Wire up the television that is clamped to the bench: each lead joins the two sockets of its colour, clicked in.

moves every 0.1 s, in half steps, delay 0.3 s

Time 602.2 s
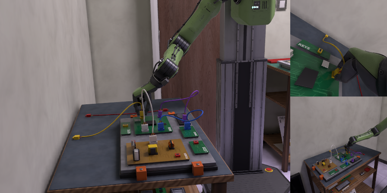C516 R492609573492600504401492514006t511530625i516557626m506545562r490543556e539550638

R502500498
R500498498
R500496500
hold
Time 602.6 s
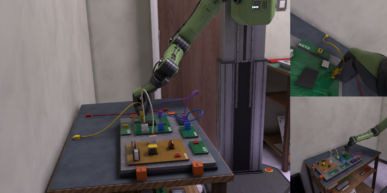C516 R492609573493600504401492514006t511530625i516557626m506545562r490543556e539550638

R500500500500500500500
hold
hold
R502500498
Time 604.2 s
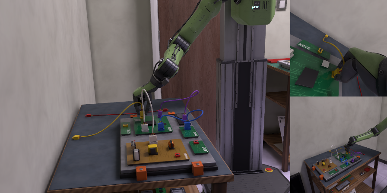C516 R492609573493600504401492514006t511530625i516557627m506545562r490543556e539550638

R500504500502494500500
R500504500502488500500
R500504500502488500500
R500504500500496500500
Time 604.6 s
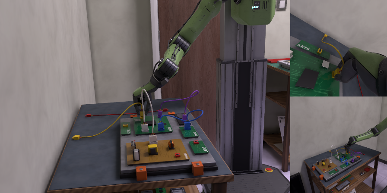C516 R492609573493600504401492515006t511530625i516557627m506545562r490543556e540550638

R500504502498506500500
R500506502498512500500
R500506500498512498500
R500504500500504500500
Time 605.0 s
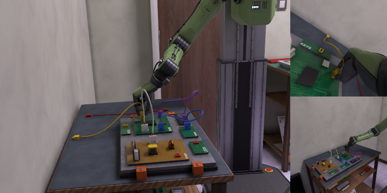C516 R492609573492600504401492513006t511530625i516557627m506545562r490543556e539550639

R500504500502494500500
hold
R500504500500496500500
hold
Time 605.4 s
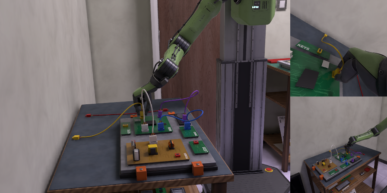C516 R492609573493600504402492517006t511530625i516557627m506545562r490543556e540550637

hold
Rt506526492i505474489
R498506500500498500500t506528490i505472487
R498506500500496500500
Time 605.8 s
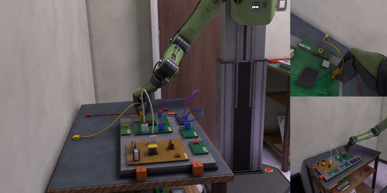C516 R492609573493600504401492514006t511530625i516557627m506545562r490543556e540550638

R498506502502496500500t508528490
R498506502502496500500i504472487
hold
R498506502500502500500
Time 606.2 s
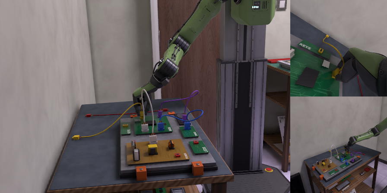C516 R492609572492600504401492512005t508531624i517557627m506545562r490543556e539550638

R500506502498506500500
R502506502498508500500t511528490
R502506502498506500500
R500506502500500500500
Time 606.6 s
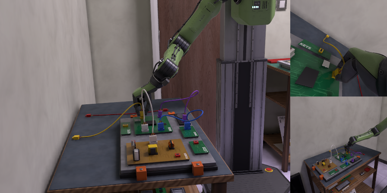C516 R492609572492600504401492513005t508531624i517557627m506545562r490543556e539550638

R500506502502494500500
hold
hold
hold
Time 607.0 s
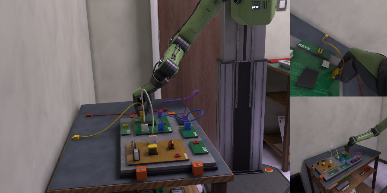C516 R492609573493600504401492514005t509531624i517557627m506545562r490543556e540550638

R498506502500504500500
R498506502498510498500
R500506502498512498500t511529490
R500508502498512498500
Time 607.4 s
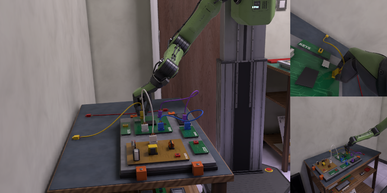C516 R492609573492600504401492514005t509530624i517557627m506545562r490543556e539550638

R500508502498512500500
R500508502498512500500
R500508502498508500500
hold
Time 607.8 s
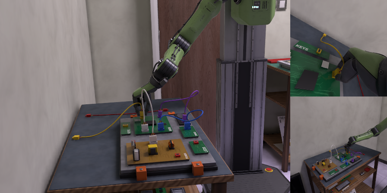C516 R492610573494600503403493522005t509531625i517557627m506545562r490543556e540550636

R500508502500502500500t512529490
hold
hold
R500510502500502500500t512533487i505469484
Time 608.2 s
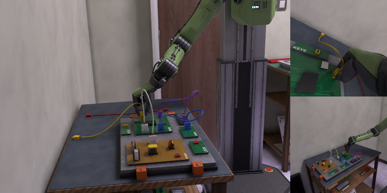C516 R492610573494600502404493526005t509530625i517557627m506545562r490543556e540550636

R500512504500504500500i506468484
R500512504500504498500t513534486
R500512504500504498500
hold
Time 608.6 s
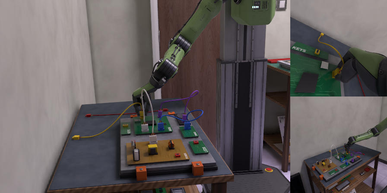C516 R492610573494600502404494528005t510530625i516557626m506545562r490543556e540550635

hold
R500512504502494500500t513539483i508464480
R500514502502488500500t514545476i510458473
R500514502504484500500t514546475i510457472
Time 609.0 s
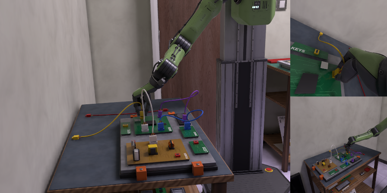C516 R492610573494600502405494529006t510530625i516557626m506545562r490543556e541549635

R502516504504484500500
R500516504504486500500t514544476
R498518504502488500500t510544476i510453470
R497518506502496500500
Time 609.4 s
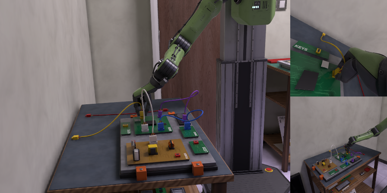C516 R492610573493600503402493520004t510533624i516559627m506545562r490543556e540550637

R497518508500504498500
R497518508500510498500
R497518508500508498500
R499518508502502498500
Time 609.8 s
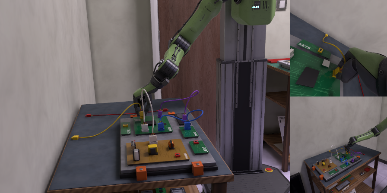C516 R492610573493600502402493516003t508535623i516560627m506545562r490543556e540550638

R499518508502496498500
hold
hold
hold
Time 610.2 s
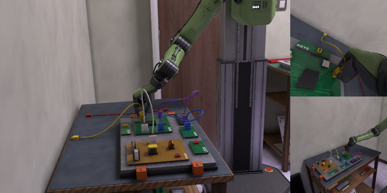C516 R492610573493600502402493519002t508535623i516560627m506545562r490543556e540550637

R499518508500504498500t513543475i511449466
R499518508500508498500t514545474i512448464
R501518508500510498500t514545473i512447463
R501520508500508498500
R501520508500502498500
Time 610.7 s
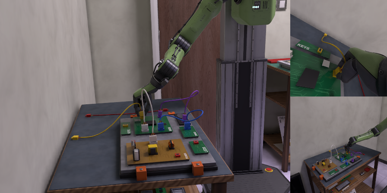C516 R492610573493600502402493520002t507536622i516561627m506545562r490543556e540550637

R501520510502496498500
R501522510502498498500
R501522510502504498500
R501522510502504498500
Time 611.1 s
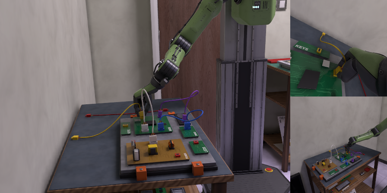C516 R493611572494600500403494523000t507540621i516564627m506545562r490543556e541550637

R499524510502498498500
hold
hold
hold
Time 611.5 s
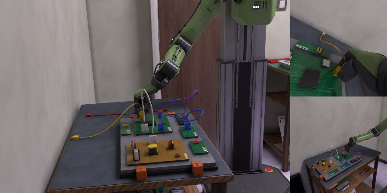C516 R493611572494600500403494524000t507541621i516565628m506545562r490543556e541550637

R497522510t514539476
R495522509
R493522509t514538477i512443464
R493522509
R491522509
R489522509
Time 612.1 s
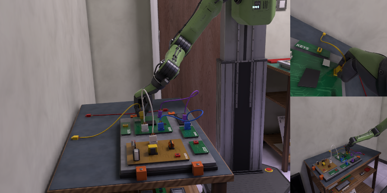C516 R493611573494600500403494523000t507541621i516565628m506545562r490543556e541550637

R489524509504498498500
R489524509504496498500
R489524511
hold
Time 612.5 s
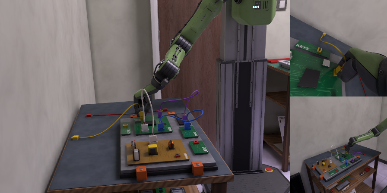C516 R493611572494600500403494523000t507540621i516565627m506545562r490543556e541550637

R489526511t514538477i512444465
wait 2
R489522509t514536480i511447468
R491520507t513534482i510448471
R493518505t513533483i510450472
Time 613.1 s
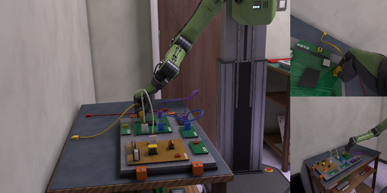C516 R493611572494600501403494521000t507540621i516564627m506545562r490543556e541550637

R493516505t512532484i509451474
R496514504i509452474
R496512504t513532484i509453475
hold
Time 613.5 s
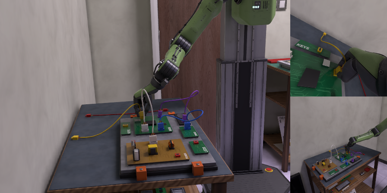C516 R493611572494600501403494522000t507539622i516564627m506545562r490543556e541550637

Rt512531485
Ri508453476
hold
Rt512528488i508456479
R496512502t511523491i506461483
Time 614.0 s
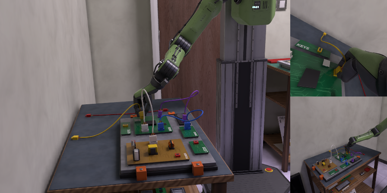C516 R493611572494600501403494522000t507539622i516564627m506545562r490543556e541550637

Rt510520493i505465486
R498512502t510519494i505469488
Rt510518494i504472489
R500512502t510517495i504473490
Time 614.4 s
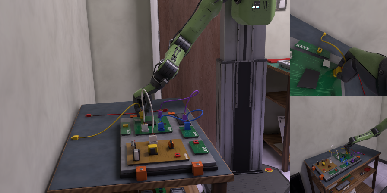C516 R492611572494600502403494522002t506536623i516561628m506545562r490543556e541550636

Rt510516496i504475491
Rt509515496
R500512500i502477492
hold
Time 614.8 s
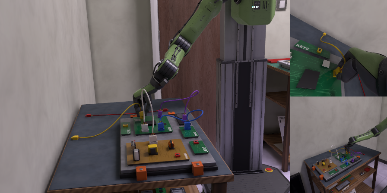C516 R492611573494600502403494521003t507534623i517560628m506545562r490543556e541550636

Rt509515496
hold
hold
R500510500i504478492
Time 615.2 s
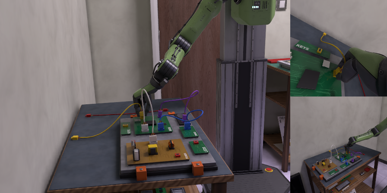C516 R492611572494600502402494521004t507534624i515560627m506545562r490543556e541550636

R500508500
Ri504478493
R500506498
hold
hold
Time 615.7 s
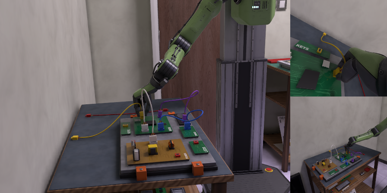C516 R492610572494600502403494521004t508533624i517560627m506545562r490543556e540550636

R500506498
hold
hold
R500502498t507514497i500480493
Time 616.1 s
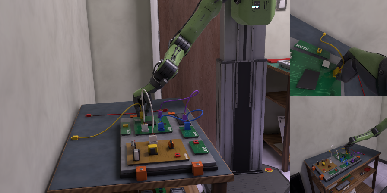C516 R492610572494600502403494521004t508533624i518559628m506545562r490543556e540550636

R500500498500498500500t507513497i500481493
R500494498504496500500i501482494
R502486500506492501500t508514497i503484495
R502474502508490503500t507514497
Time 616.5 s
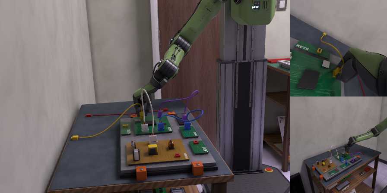C516 R492610572494600502403494521005t508532624i516559627m506545562r490543556e540550636

R502468504510488503500
R500476504508492503500
hold
hold
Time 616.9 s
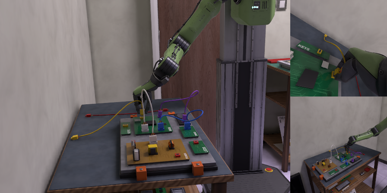C516 R492606573492599507401491514006t511530625i517558627m506545562r490543556e539549638

hold
hold
hold
R500480500504500500500t505516496i502483494
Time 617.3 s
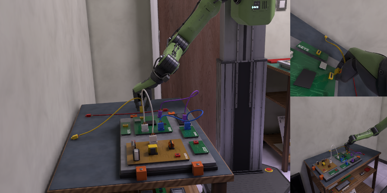C516 R492604573492599509401491513006t511530625i517558627m506545562r490543556e538548638

R497462506508502503500t505517496i502482494
R480458536521500507500
R461468572538498506500t505517495i502482494
R447476595548496506500t505518495
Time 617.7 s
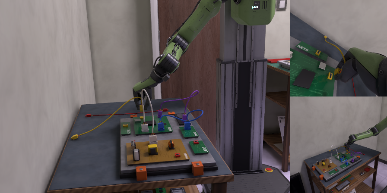C516 R492601573491599511401489513006t511530625i516558627m506545562r490543556e537547638

R440482600548496506500
R440488600546496503500
R442494602546496501500
R446508602544494499500
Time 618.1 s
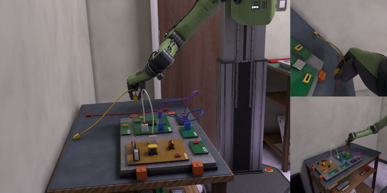C516 R482595591486591539402483506007t512530625i515558627m506545562r490543556e532543643

R452526605541490495500
R460546604537488492500
R468558601533484490500
R474566600528482487500
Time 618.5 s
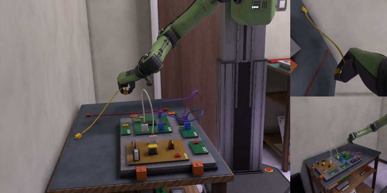C516 R471596613485575565401483496007t512530625i515558627m506545562r490543556e528540649

R479566594524482485500
R485554575518486488500
R492536549511490491500
R497516524
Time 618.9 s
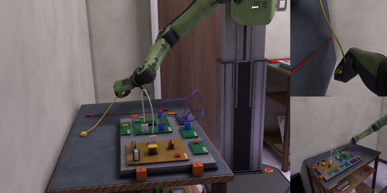C516 R465607632483562576402493484007t512530625i515558627m506545562r490543556e528540656

R499506508502498498500
R500500500
hold
hold
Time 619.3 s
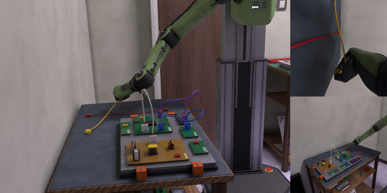C516 R464613642482558580403500477007t512530625i515558627m506545562r490543556e529542660

hold
R500504500
R500516500e500518500
R502532500e500534500
R500540498e500544500
R500534498e500536498
